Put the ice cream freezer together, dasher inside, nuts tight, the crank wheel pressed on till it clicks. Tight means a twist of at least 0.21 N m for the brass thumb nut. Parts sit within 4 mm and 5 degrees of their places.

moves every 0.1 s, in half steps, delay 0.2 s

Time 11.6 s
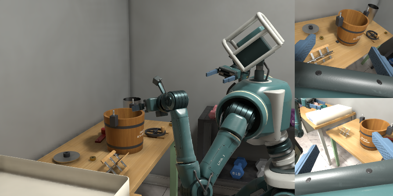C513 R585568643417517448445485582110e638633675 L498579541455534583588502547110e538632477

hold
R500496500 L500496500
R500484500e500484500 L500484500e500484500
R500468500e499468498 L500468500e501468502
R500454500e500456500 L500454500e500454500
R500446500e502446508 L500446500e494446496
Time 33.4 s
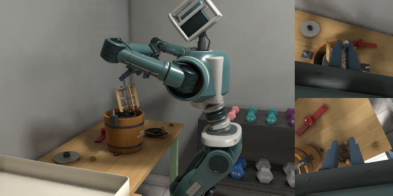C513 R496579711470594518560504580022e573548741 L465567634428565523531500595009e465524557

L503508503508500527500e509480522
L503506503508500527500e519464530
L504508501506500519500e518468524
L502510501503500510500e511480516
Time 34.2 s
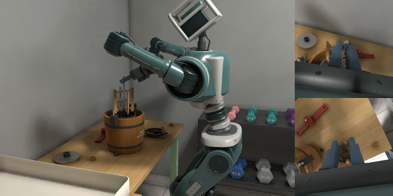C513 R496579711470594518560504580022e573549741 L466571634416547527531500595009e468518564

L500536500
L500554500
L500566500
L500574500e488540531
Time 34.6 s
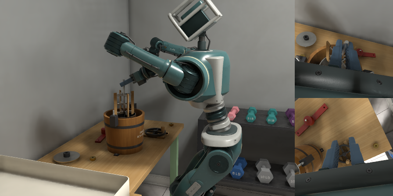C513 R496579711470594518560504580022e573548741 L466576634416547527531500595009e468520566

L500576500e491542534
L500576500e493546533
L500574500e492548528
L500568500e495546526
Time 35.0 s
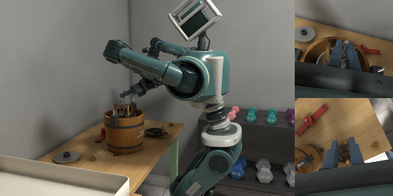C513 R496579711470594518560504580022e573548741 L466591635416547527531500595009e466528573

L500552500e497534520
L501536498
L502526499
L500524500
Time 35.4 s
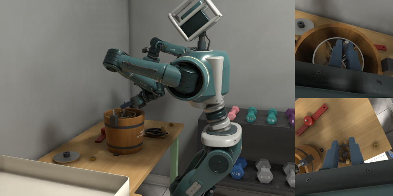C513 R496579711470594518560504580022e573549741 L466606635416547527531500595009e464538579

L500516500
hold
hold
L500500500500500500519
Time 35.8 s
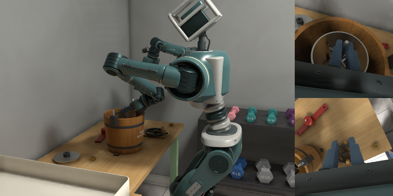C513 R496579711470594518560504580022e573548741 L466610635416547527531500595009e464541580

hold
hold
hold
hold
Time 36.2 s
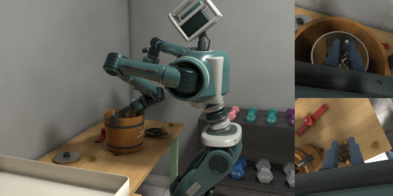C513 R496579711470594518560504580022e573549741 L466610634416547527531500595022e464541580

hold
hold
hold
L498472501
